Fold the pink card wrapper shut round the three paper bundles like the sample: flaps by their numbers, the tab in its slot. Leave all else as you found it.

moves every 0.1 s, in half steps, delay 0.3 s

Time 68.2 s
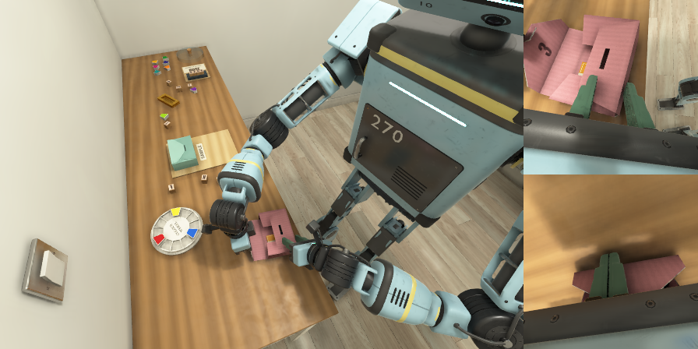C552 R492694326518598500477504597000e509636398 L525687328458567561591529530036e620650267

R521480502474502509500
R516488501485500506500
R506496498494500502500
hold
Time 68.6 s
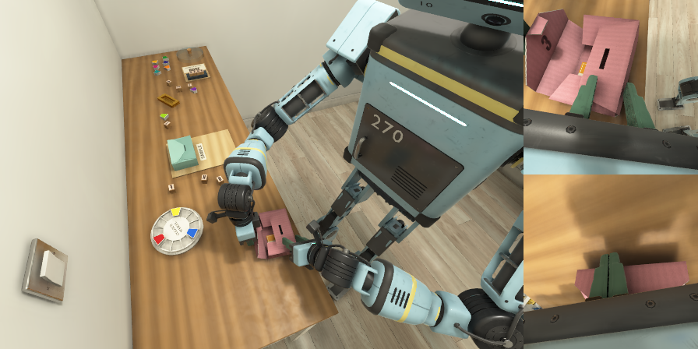C552 R496689326512597479478523595000e510641411 L526687328458567561591529530036e620650267

hold
R512494503491500504500
R525488507482502509500
R528490507480502507500
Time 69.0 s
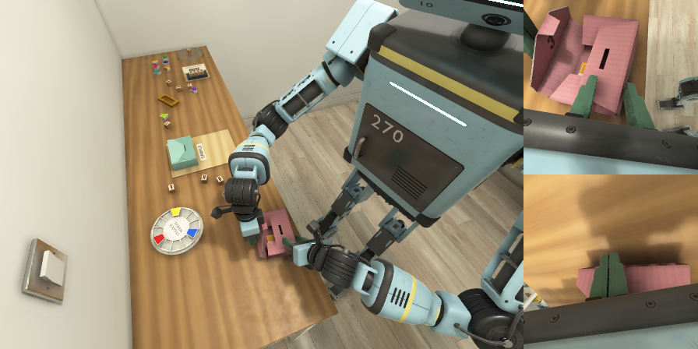C552 R497689326512597478478524595000e510641412 L525687328458567561591529530036e620650267

R522492506485500504500
R515486504488500501500 L497502500
R512478503
R517480502 L500498500
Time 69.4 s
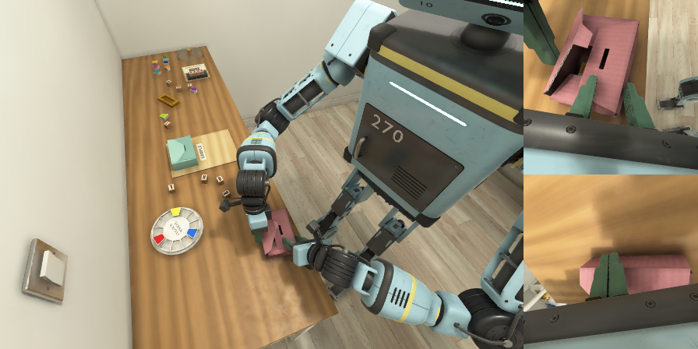C552 R502686327507594466478535591000e512644421 L525687328458567561591529530036e620650267

R520486503 L500498500
R521494505
R518500504
R511504502
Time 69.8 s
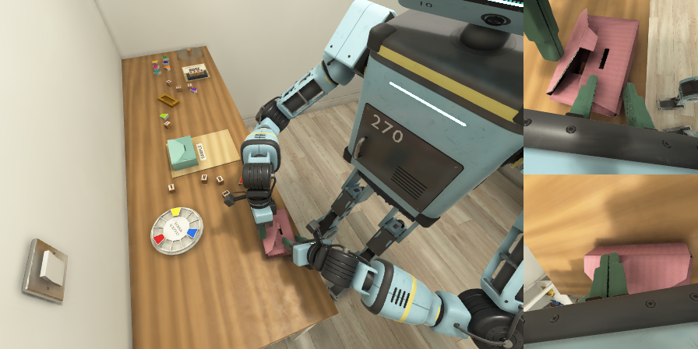C552 R505682328507593463478538590000e513645423 L525687328458567561591529530036e620650267

R504506502
hold
hold
hold
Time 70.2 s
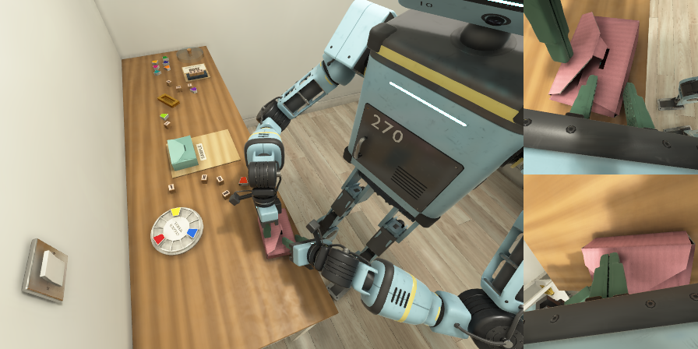C552 R508682328507593463478537590000e513645424 L525687328458567561591529530036e620650267

R496504498
R493504498
R494504499
R497504500
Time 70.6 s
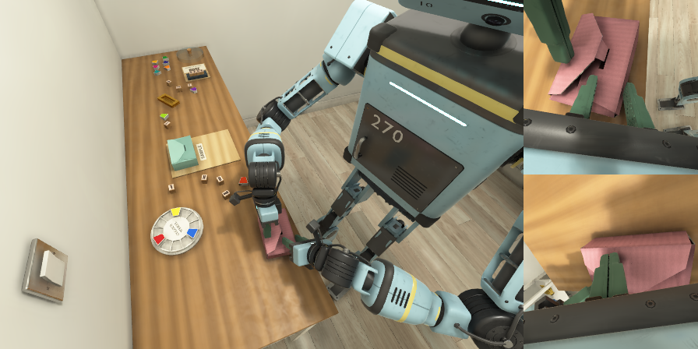C552 R508683328507593463478537590000e513645424 L525687328458567561591529530036e620650267

R499506498
R500508500
R503506500
R506506501
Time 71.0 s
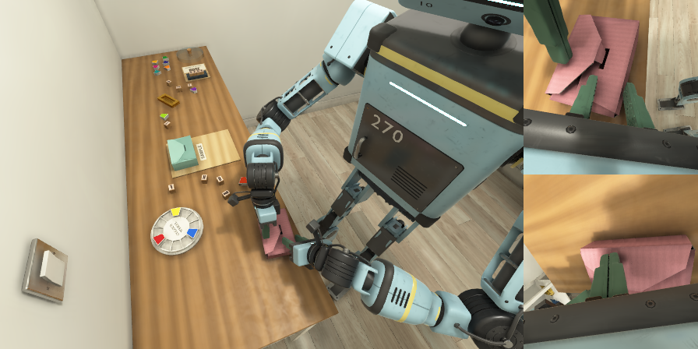C552 R507684328507593463478537590000e513645424 L525687328458567561591529530036e620650267

R508506501
R508506501
R507504502
R507504502
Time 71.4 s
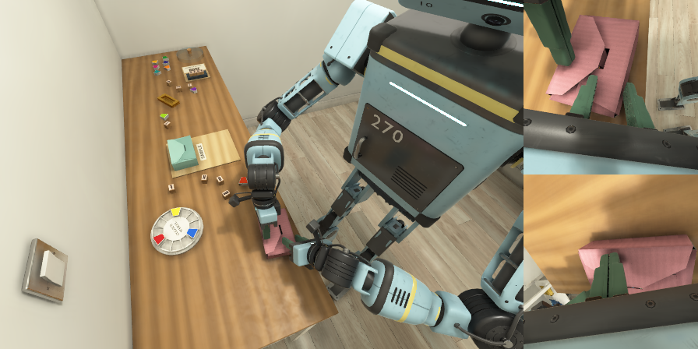C552 R508685328507593463478537590000e514646424 L525687328458567561591529530036e620650267

hold
R506504501
hold
hold
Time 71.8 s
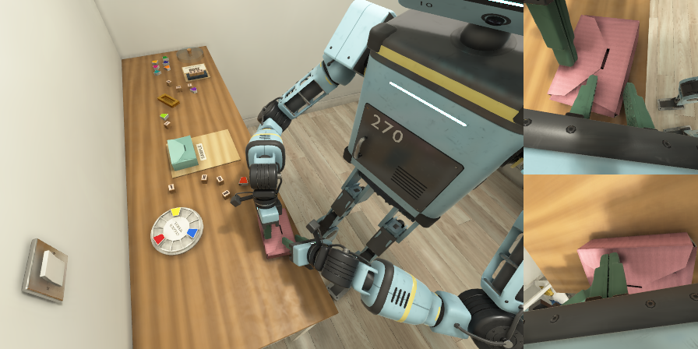C552 R508685329506593463478538590000e514646425 L525687328458567561591529530036e620650267

R500490500 L503488500
R498478504500496500500 L506474498500498497500
R494466519495486506500 L507458480503488490500
R496466538491474514500 L509454458506478481540
R498472544487462522500 L512456449509470471540
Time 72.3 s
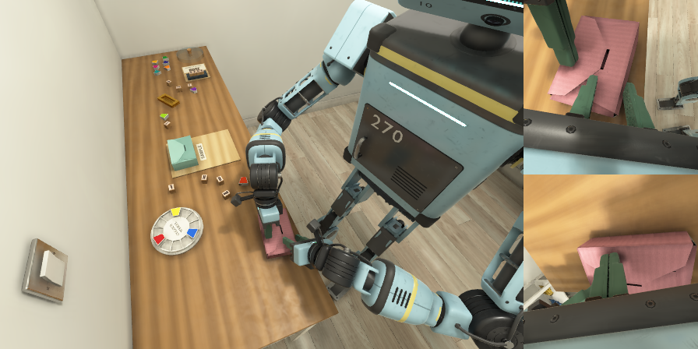C552 R508682329507593463477537590000e513645425 L526684328458568561591528531036e620650266

R500482540485456526500 L511464452511464467540
R501488534486454528500 L512466446510468473540
R501490532486452528500 L513468443507478480540
R503490530486452528500 L509480461503488488529
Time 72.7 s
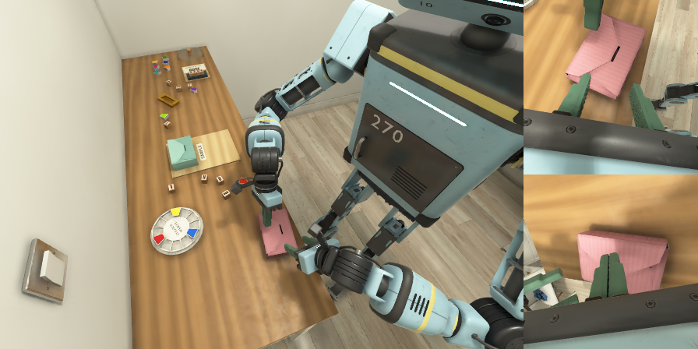C552 R508676337503590456449540577000e511641437 L528675318459572556586509551067e622646261

R503492530486454528540
R503492530485454526540
R503494530485454526540
R503492530486454528540
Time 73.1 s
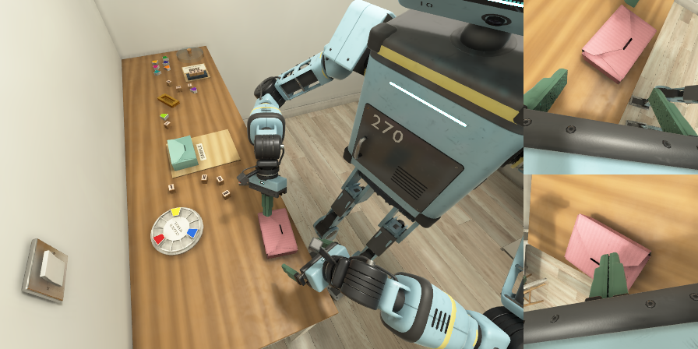C552 R508674344502585447419532549002e511635450 L530670310460574554580499560110e624643257

R504492532486452528540
R503492538486452528540
R504494542485454526540 L500500500
R505492551488464521535
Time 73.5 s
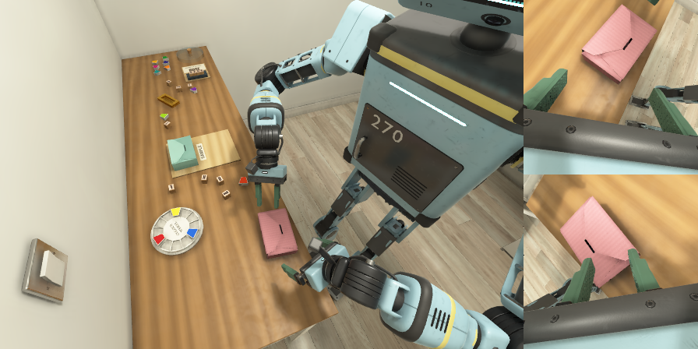C552 R509672351505579439403517515060e512627461 L530671310460575554580500560110e624643257

R506490558492474516500
R504492539496486508500
hold
hold
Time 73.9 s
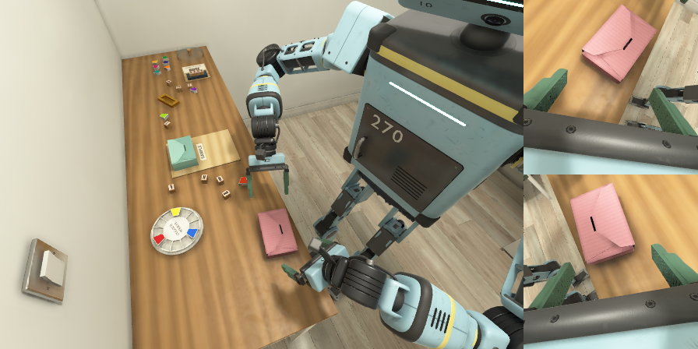C552 R510670362509575434401501487110e514615473 L530670310460575554580500560110e624643257

hold
hold
hold
hold
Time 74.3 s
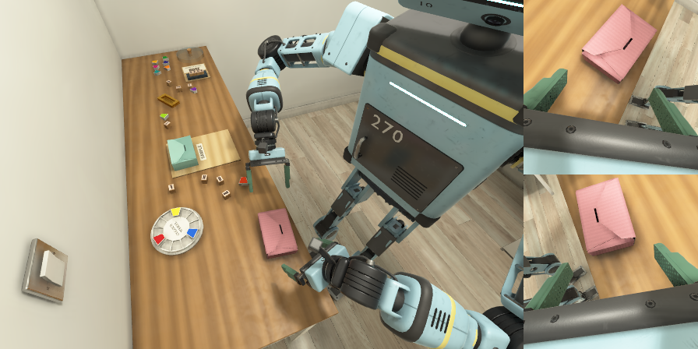C552 R510670363510574434401500485110e514613475 L530670310460575554580500560110e624643257

L498500501
hold
hold
hold
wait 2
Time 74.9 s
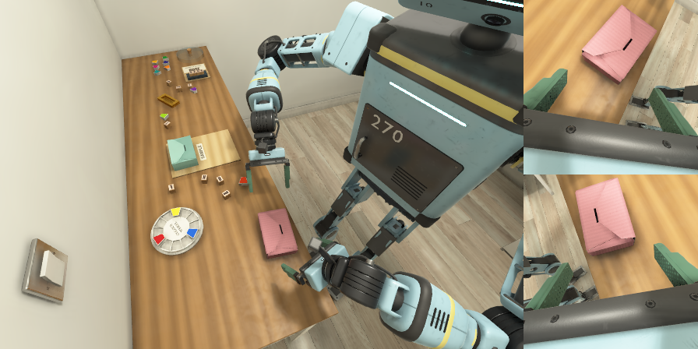C552 R510670363510574434401500485110e514613475 L530670310460575554580500560110e623643257

hold
hold
hold
hold
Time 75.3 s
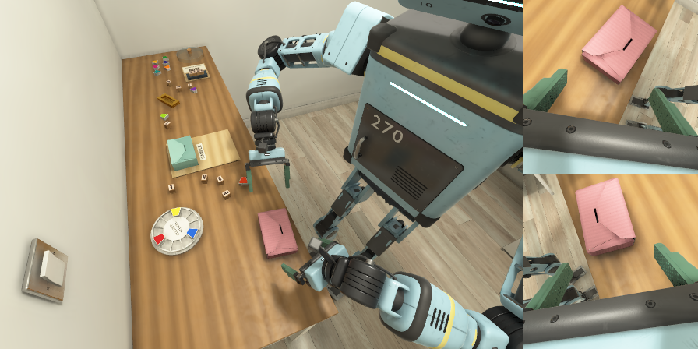C552 R510670363510574434401500485110e514613475 L530670310460575554580500560110e623643257

hold
hold
hold
hold
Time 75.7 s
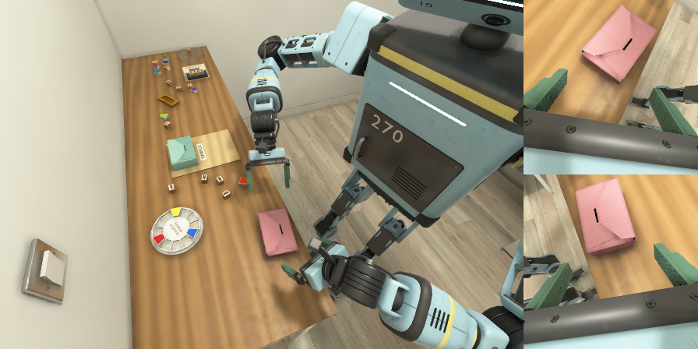C552 R510670363510574434401500485110e514613475 L530670310460575554580500560110e623643257

done
